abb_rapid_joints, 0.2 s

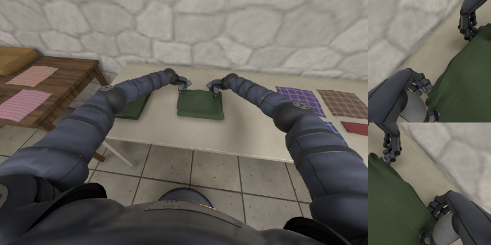R joints 74 13 -92 42 70 -34 20, 765 -92 839, 10 3 -99, 94 32 10, 42, tips 15 18 125, 21 75 126, 4 76 125, -13 76 122, -28 78 110. L joints 73 15 -89 44 68 -35 20, 764 108 839, 9 -3 -100, -95 31 -10, 43, tips 15 -18 124, 21 -76 125, 4 -76 125, -13 -77 122, -27 -78 109. Torso joints 693. Base. Head 8 55. Camera 122 10 1394, 57 8 -82, 14 -99 0
T_ROB_R: MoveAbsJ [74.2,12.7,-91.6,41.5,69.7,-33.7,19.5], vmax, fine, tool0;
T_ROB_R: g_MoveTo 42.2;
T_ROB_R: Set_thumb [14.8,18.3,124.5];
T_ROB_R: Set_index [21.1,75.4,125.8];
T_ROB_R: Set_middle [4.0,75.6,125.4];
T_ROB_R: Set_ring [-13.0,75.7,121.7];
T_ROB_R: Set_little [-28.0,78.4,109.5];
T_ROB_L: MoveAbsJ [73.4,15.0,-89.2,43.6,67.6,-34.6,20.0], vmax, fine, tool0;
T_ROB_L: g_MoveTo 43.0;
T_ROB_L: Set_thumb [14.6,-17.9,124.2];
T_ROB_L: Set_index [20.8,-75.8,125.5];
T_ROB_L: Set_middle [3.8,-76.1,125.5];
T_ROB_L: Set_ring [-12.7,-76.6,121.7];
T_ROB_L: Set_little [-27.5,-78.4,109.3];
Set_torso [693.3];
Set_base [0.0,0.0,0.0];
Set_head [8.0,55.0];

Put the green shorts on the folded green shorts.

T_ROB_R: MoveAbsJ [74.0,12.7,-91.6,41.4,68.6,-32.5,20.8], vmax, fine, tool0;
T_ROB_R: g_MoveTo 51.0;
T_ROB_R: Set_thumb [14.8,12.4,124.6];
T_ROB_R: Set_index [21.1,80.9,125.8];
T_ROB_R: Set_middle [4.0,81.1,125.4];
T_ROB_R: Set_ring [-12.0,81.7,121.7];
T_ROB_R: Set_little [-27.9,83.8,109.6];
T_ROB_L: MoveAbsJ [73.1,15.1,-89.2,43.4,66.6,-33.1,20.5], vmax, fine, tool0;
T_ROB_L: g_MoveTo 51.4;
T_ROB_L: Set_thumb [14.6,-12.1,124.2];
T_ROB_L: Set_index [20.8,-81.6,125.5];
T_ROB_L: Set_middle [3.8,-81.5,125.5];
T_ROB_L: Set_ring [-12.7,-81.9,121.7];
T_ROB_L: Set_little [-27.5,-83.8,109.3];
Set_base [-0.1,0.0,0.0];
Set_head [7.9,54.9];
